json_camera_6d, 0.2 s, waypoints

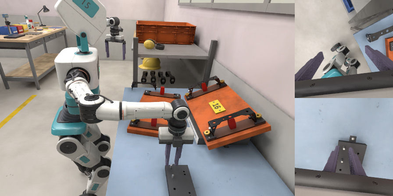R 102 268 746, -4 88 47, 100 2 5, 28. L -249 -327 1406, -4 88 47, 95 18 -25, 128. Base. Camera 1497, 4 -88 -47
{"right": {"position": [0.102, 0.268, 0.746], "rotation": [-0.037, -0.474, 0.880, 0.998, 0.020, 0.053], "gripper": 0.028}, "left": {"position": [-0.249, -0.327, 1.406], "rotation": [0.305, -0.441, 0.844, 0.951, 0.179, -0.251], "gripper": 0.128}, "base": [0.000, 0.000, 0.000]}

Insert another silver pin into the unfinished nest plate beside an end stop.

{"right": {"position": [0.102, 0.280, 0.753], "rotation": [-0.038, -0.475, 0.879, 0.998, 0.017, 0.053], "gripper": 0.028}, "left": {"position": [-0.249, -0.327, 1.406], "rotation": [0.305, -0.441, 0.844, 0.951, 0.178, -0.251], "gripper": 0.128}, "base": [0.000, 0.000, 0.000]}
